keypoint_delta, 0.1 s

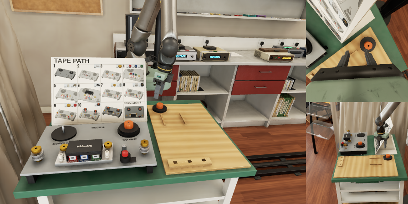R 47 390 857, -14 99 5, 37 1 93, 47. Base. Camera 509, 2 45 89, 100 -5 0

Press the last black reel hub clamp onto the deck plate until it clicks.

R520521532495499502495499502 B500500500
